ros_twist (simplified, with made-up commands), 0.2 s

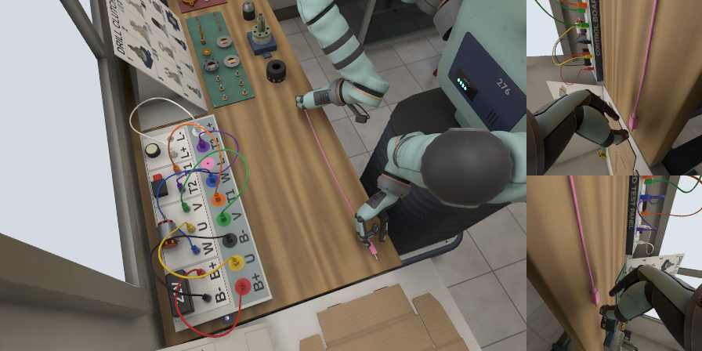R 379 -242 38, -2 -71 -71, 100 -3 0, 11, tips 12 23 105, 13 56 105, 5 36 62. L 377 171 38, -1 71 -70, -100 -2 0, 11, tips 13 -23 105, 13 -56 106, 5 -36 62. Base. Camera 649 290 746, -11 -44 -89, -95 30 -3

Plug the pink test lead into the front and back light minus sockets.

right_twist: {linear: {x: 0.009, y: 0.002, z: -0.060}, angular: {x: 0.00, y: 0.00, z: -0.02}}
right_gripper: {position: 0.011}
right_thumb: {thumb_x: 0.000, thumb_y: 0.000, thumb_z: 0.000}
right_index: {index_x: 0.000, index_y: 0.000, index_z: 0.000}
right_middle: {middle_x: 0.000, middle_y: 0.000, middle_z: 0.000}
left_twist: {linear: {x: 0.004, y: 0.002, z: -0.062}, angular: {x: 0.00, y: 0.00, z: 0.02}}
left_gripper: {position: 0.011}
left_thumb: {thumb_x: 0.000, thumb_y: 0.000, thumb_z: 0.000}
left_index: {index_x: 0.000, index_y: 0.000, index_z: 0.000}
left_middle: {middle_x: 0.000, middle_y: 0.000, middle_z: 0.000}
cmd_vel: {linear: {x: 0.000, y: 0.000}, angular: {z: 0.00}}
